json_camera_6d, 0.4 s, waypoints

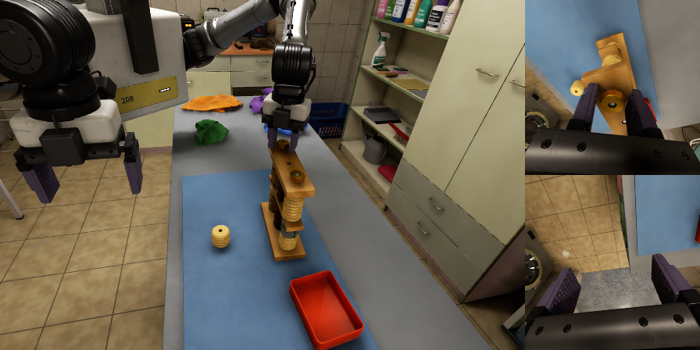R -223 10 375, -5 82 58, 97 -10 23, 94. L 48 -76 659, -5 81 58, 94 23 -24, 39. Camera 553, 5 -81 -58
{"right": {"position": [-0.223, 0.010, 0.375], "rotation": [-0.240, -0.571, 0.785, 0.969, -0.098, 0.225], "gripper": 0.094}, "left": {"position": [0.048, -0.076, 0.659], "rotation": [0.328, -0.533, 0.780, 0.943, 0.232, -0.238], "gripper": 0.039}}

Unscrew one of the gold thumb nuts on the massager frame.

{"right": {"position": [-0.223, 0.010, 0.375], "rotation": [-0.238, -0.571, 0.786, 0.970, -0.097, 0.224], "gripper": 0.094}, "left": {"position": [0.048, -0.076, 0.659], "rotation": [0.890, -0.224, 0.396, 0.452, 0.539, -0.711], "gripper": 0.039}}
